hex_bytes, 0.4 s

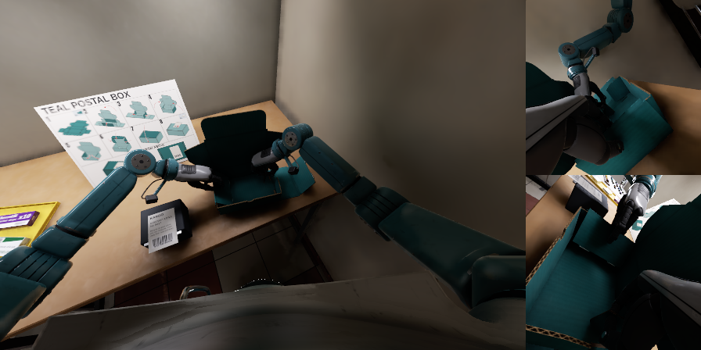R 3 535 393, 5 100 4, -98 4 19, 0, tips 18 36 106, 20 50 107, 7 45 62. L -173 514 320, 25 97 8, -94 26 -24, 1, tips 15 -45 122, 16 -78 124, 6 -45 63. Base. Head -6 54. Camera 1416, 0 81 59, 100 0 0

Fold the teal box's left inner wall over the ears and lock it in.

800800800800800800FFF800800800800800800800800800804813850800800800FF17F186A8377F0797815800800800800800800800800
